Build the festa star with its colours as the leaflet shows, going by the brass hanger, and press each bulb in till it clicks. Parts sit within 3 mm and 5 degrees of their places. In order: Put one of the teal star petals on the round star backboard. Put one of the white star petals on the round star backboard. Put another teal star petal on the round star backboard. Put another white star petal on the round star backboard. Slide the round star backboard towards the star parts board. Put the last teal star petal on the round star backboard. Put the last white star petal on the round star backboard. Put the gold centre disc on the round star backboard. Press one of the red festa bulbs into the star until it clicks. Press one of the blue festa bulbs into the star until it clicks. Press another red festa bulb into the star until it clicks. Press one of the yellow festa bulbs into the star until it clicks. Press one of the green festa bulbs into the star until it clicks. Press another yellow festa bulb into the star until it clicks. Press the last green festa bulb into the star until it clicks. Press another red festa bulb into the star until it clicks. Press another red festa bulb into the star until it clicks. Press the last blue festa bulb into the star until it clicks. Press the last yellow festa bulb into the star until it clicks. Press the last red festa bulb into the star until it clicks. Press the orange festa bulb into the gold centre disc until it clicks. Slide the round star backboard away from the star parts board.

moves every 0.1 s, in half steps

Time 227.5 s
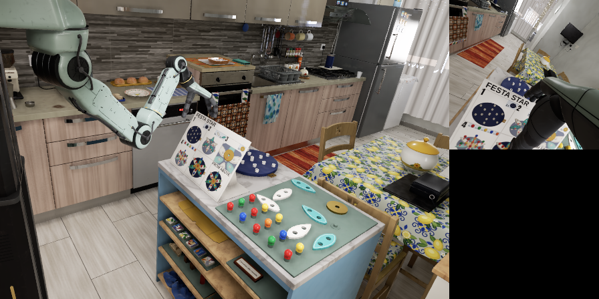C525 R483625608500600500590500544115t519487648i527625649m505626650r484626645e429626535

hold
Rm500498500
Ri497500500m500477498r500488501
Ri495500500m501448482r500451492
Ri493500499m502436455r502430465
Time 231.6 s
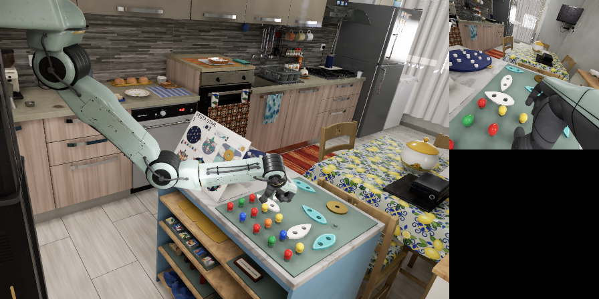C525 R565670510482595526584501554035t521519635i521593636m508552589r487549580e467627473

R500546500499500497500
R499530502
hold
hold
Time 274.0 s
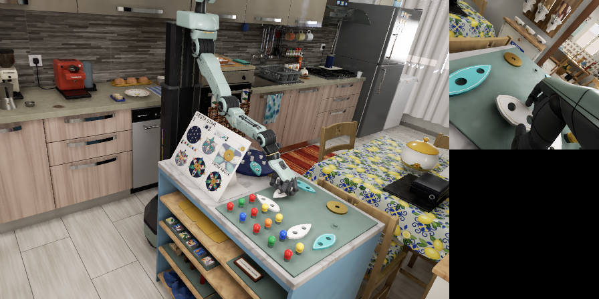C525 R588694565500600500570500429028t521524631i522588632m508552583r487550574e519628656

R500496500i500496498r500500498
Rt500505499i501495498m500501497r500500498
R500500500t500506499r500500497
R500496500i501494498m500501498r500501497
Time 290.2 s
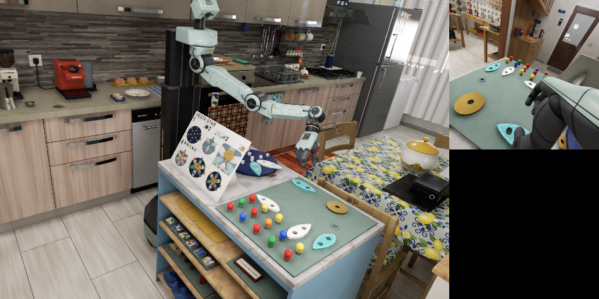C525 R620671588521595478428500430035t520519635i521593636m508553590r487549579e556623674

R500542500e500544500
R500542500e500546500
R500542500e498546499
R498544499e498546499
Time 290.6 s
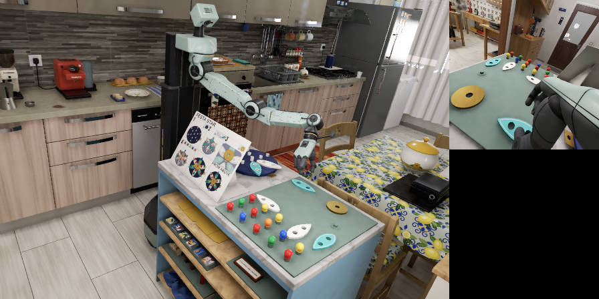C525 R620681588521595478428500430035t520519635i521593636m508553590r487548579e556633674

R498544499e498544499
R500544500e500544500
R502542501e500544500
R500536500e500544500
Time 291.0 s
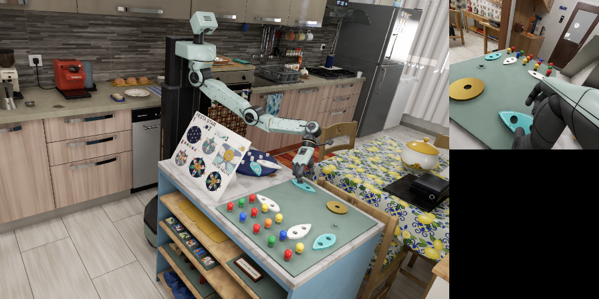C525 R620691588521595478428500430035t520519635i521593636m508553590r487548579e556643674

R500526500e500536500
R500516500e498520499
hold
hold
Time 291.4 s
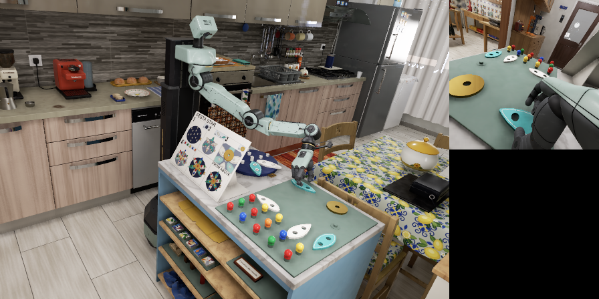C525 R620693588521595478428500430035t520519635i521593636m508553590r487548579e556648674

hold
hold
R499512502
R498520503
R498522503
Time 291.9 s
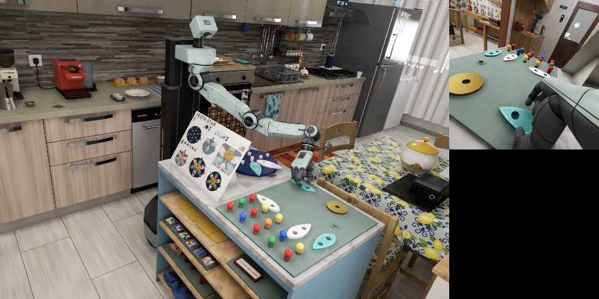C525 R620695589521595478428500430035t520519635i521593636m508553590r487549579e556649674

R499520502
R500514500
R500508500
hold
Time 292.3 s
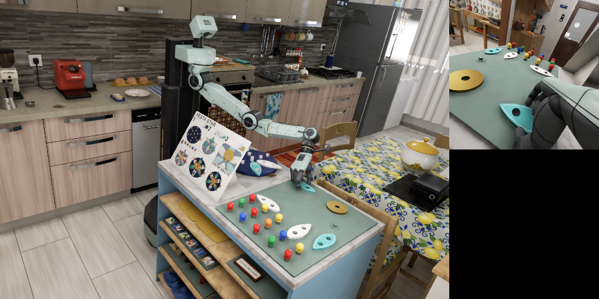C525 R620698589521595478428500430035t520519635i521593636m508553590r487548579e556650674

hold
Rt501502497i500499497
Rt501505494i501496494
Rt501505495i501496495
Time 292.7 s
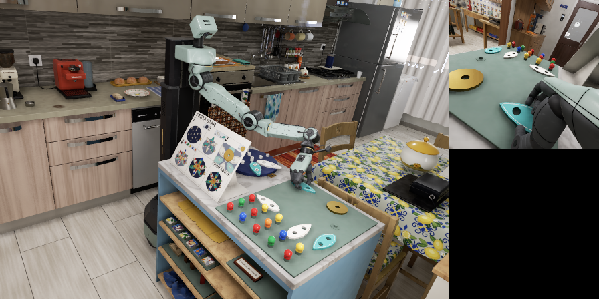C525 R620699589521595478428500430030t521522630i522590631m508553590r487548579e555650674

Rt500499501i500500501
Rt499501503i500498502m500500498r500500499
Rm500500496r500500497
Rt500503499i500496498
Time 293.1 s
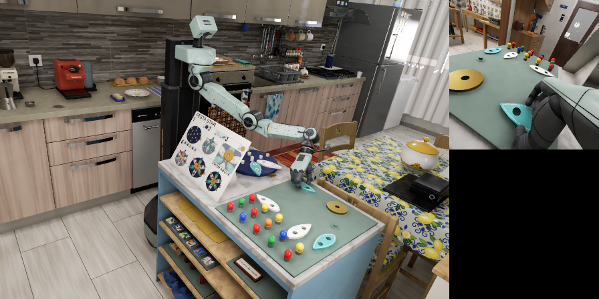C525 R620698589521595478428500431030t521522633i521590633m508553587r487549577e555650674

R500494500m500500496r500500497
R500486500r500501497
R500480500t500503499i500498499
R500476500t500504499i500497499m500500498r500501498
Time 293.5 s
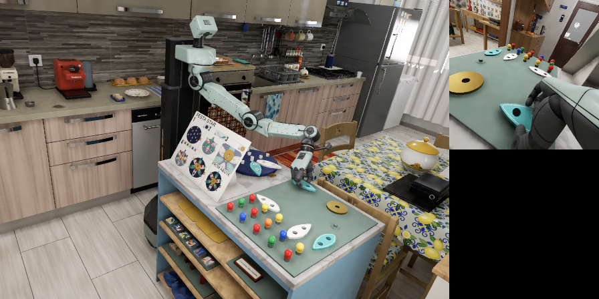C525 R620695589521595478428500431029t521523631i522589632m508553584r487550574e556650674

R500482500t501505499m500500498r500500498
Ri501496499m500500497r500500498
Rt501505498i501495498r500501498
Rt500506498m500500498r500501498
Ri501494498m500500498r500501498
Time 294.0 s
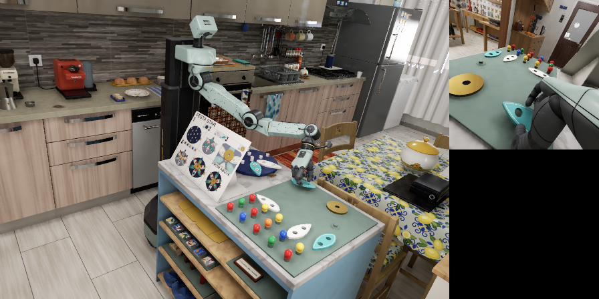C525 R620694589521595478428500430028t522523631i522589631m508553580r487550571e556649674

R500494500t500507498i501493498m500501497r500500498
R500482500t500508498r500501498e500486500
R500470500m500501498r500501498e500472500
R499458502e500464500
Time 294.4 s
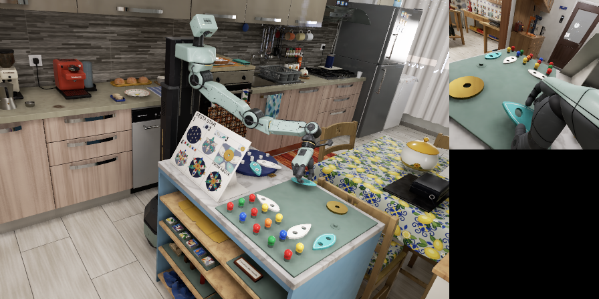C525 R620690589521595478428500430029t522524631i522589631m508554577r487551569e556646674

R499454502e500462500
R500458500e500462500
R500466500e498464499
R500466500e498464499
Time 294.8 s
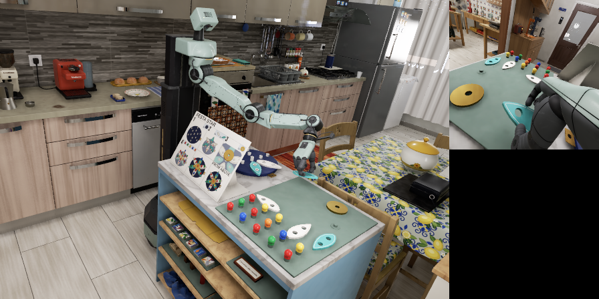C525 R620681589521595478428500430029t522524631i522589631m508554577r487552568e556638674

R500464500e498464499
R500464500e498464499
R500462500e498464499
R500464500e498464499
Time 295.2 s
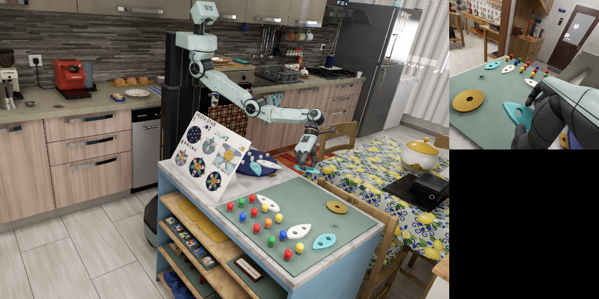C525 R620672589521595478428500430029t522524631i522589631m508554577r487552568e556630674

R498466499e498464499
R498464499e498464499
R500464500e500464500
R500464500e500466500
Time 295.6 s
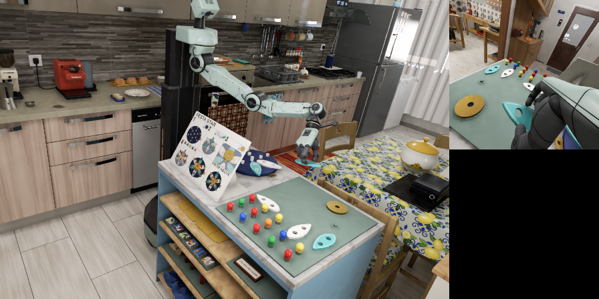C525 R620664589521595478428500430029t522524631i522589631m508554577r487552568e556621674

R500468500e500468500
R500468500e500468500
R500468500e499468502
R500466500e499466502
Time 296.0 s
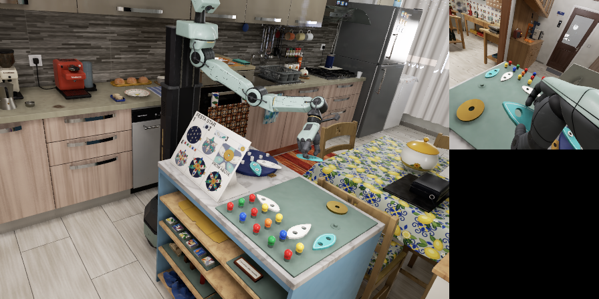C525 R620657589521595478428500430029t522524631i522589631m508554577r487552568e556614674

R499468502e499466502
R499476502e499466502
R500488500
hold
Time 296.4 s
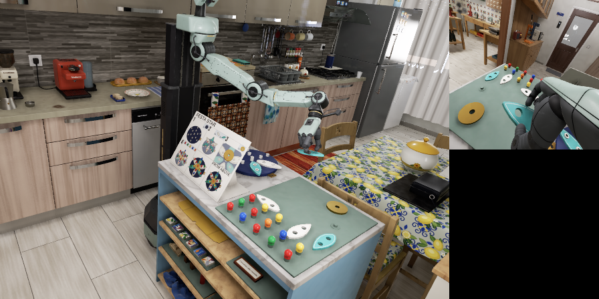C525 R620652589521595478428500431029t522524631i522589631m508554577r487552568e556607674

hold
hold
hold
R493502512500494500500
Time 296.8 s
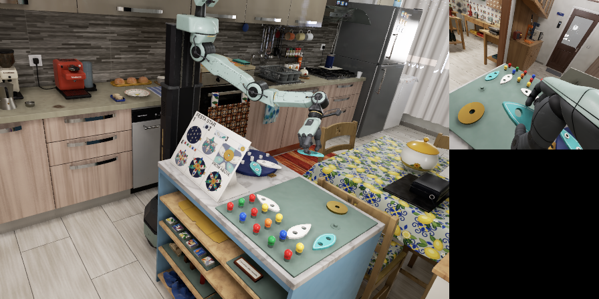C525 R620652589521595478428500430029t522524631i522589631m508554577r487552568e556608674

R485504522500486500500
R483508528500482500500
R480510532500480500500
R477514535500478500500
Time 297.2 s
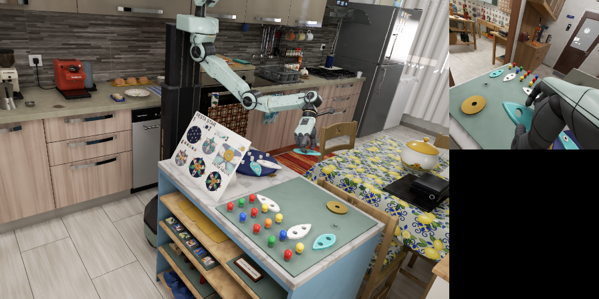C525 R616654595524595481438500422029t522524631i522589631m508554577r487552568e549625679

R473516540500474500500
R471516546500472500500
R468518551502468501500
R464520556502466501500
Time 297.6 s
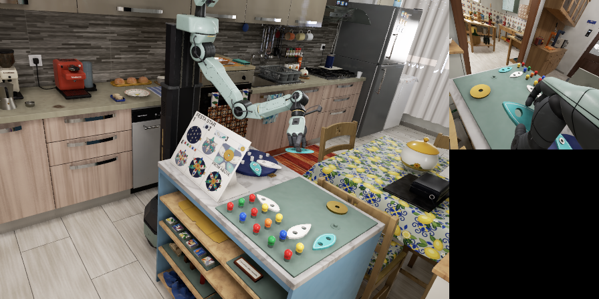C525 R610657605528595486457500410029t522524631i522589631m508554577r487552568e539642686

R463522557500464500500
R463522557500464500500
R463522557503464500500
R465522557503462500500
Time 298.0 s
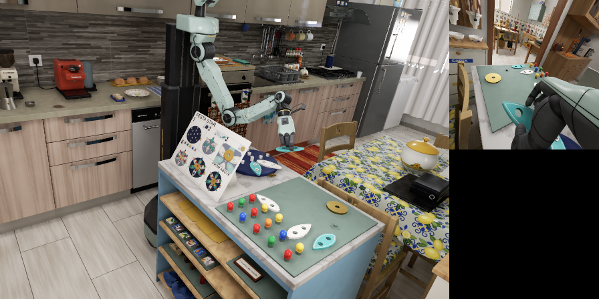C525 R601662619531595494483500401029t522524631i522589631m508554577r487552568e526656694

R465524557502462501500
R465524557502464501500
R465524557501464498500
R465526557501464498500
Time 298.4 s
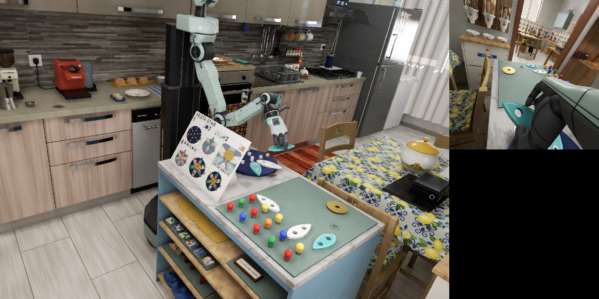C525 R594667632531595503512499401029t522524631i522589631m508554577r487552568e512665701

R464528558502462501500
R465528557502462501500
R465532557503464500500
R465534557503464500500t501509497m500500499r500500499
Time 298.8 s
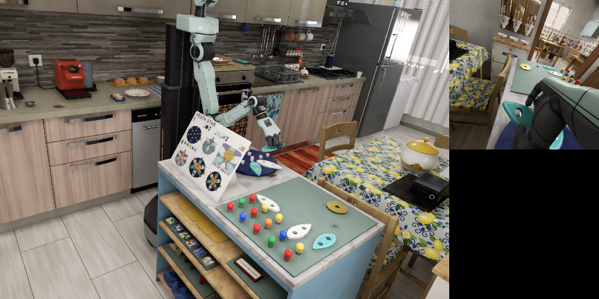C525 R586674646528595512539500408029t522524631i522589631m508554577r487552568e499671709

R467538555500464500500
R470542551502468501500
R479544537503476500500
R487546520503486500500
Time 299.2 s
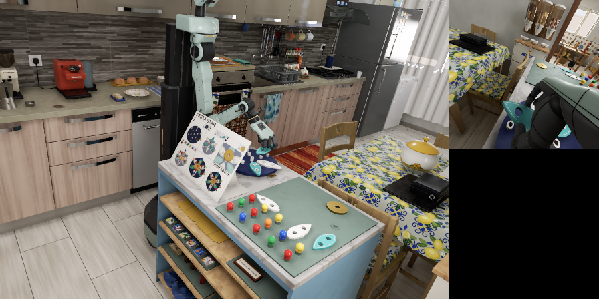C525 R579683657525595518560500420029t522524631i522589631m508554576r487552567e489674717

R494542508
R499532502
R500518500
hold
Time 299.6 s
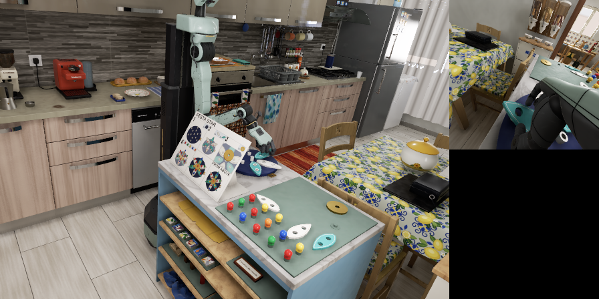C525 R578690658524595520562500421029t522524631i522589631m508554576r487552567e485675720

hold
hold
R503498502493498509500
R508498506485496519500
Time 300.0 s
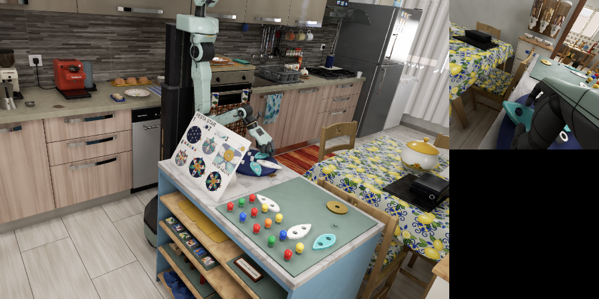C525 R578690658521596517562500422029t522524630i522589632m508554576r487552567e486675719

R509498507483496522500
R508500506484496523500
hold
R502502501496500505500
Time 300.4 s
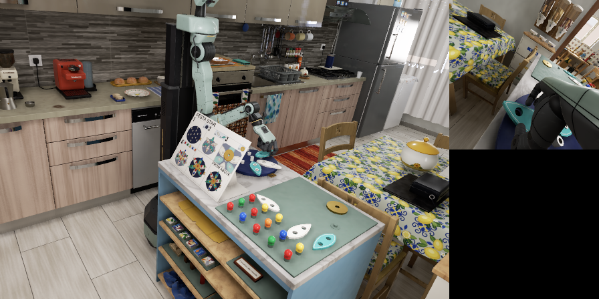C525 R579690659507599508564502423029t522524630i522589632m508554576r487552567e490674718

R500506500499500502500
R500508500
R500508500
R500506500
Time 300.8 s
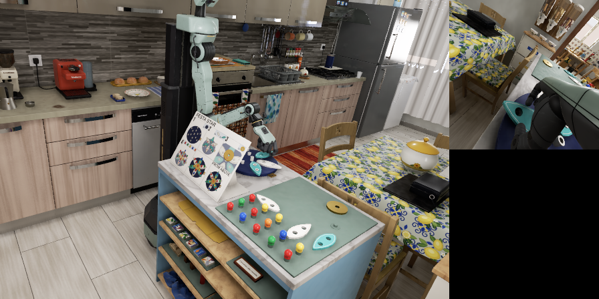C525 R579692659506600507564502423029t522524630i522589632m508554576r487552567e490674718

R500504500
hold
hold
hold
R500506500
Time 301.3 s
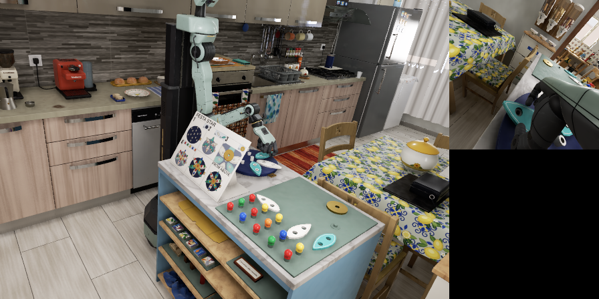C525 R579692659506600507564502423029t522524630i522589632m508554576r487552567e490674719

R500510500
R500510500
R500506500
hold
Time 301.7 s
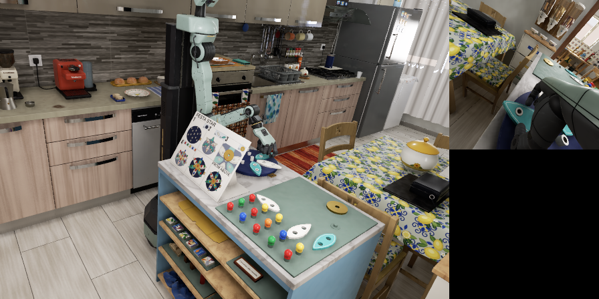C525 R579694659506600507564502423029t522524630i522589632m508554576r487552567e489674719

hold
Rt500506498i501494498
R500496500t500502500i500498500
R500494500t500500501i500500501
R500492500t500499502i500501502
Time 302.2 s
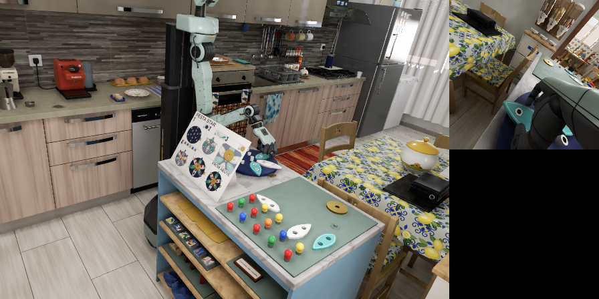C525 R579693659506600507564502423029t522524631i522589632m508554576r487552567e489674719

R500488500t499499502i499502502
R500484500t498497503i499503503m500499504r500499504
R498474499t498497503m500500507r500499506
R499462494500502500500t498497502m500500507r500499506
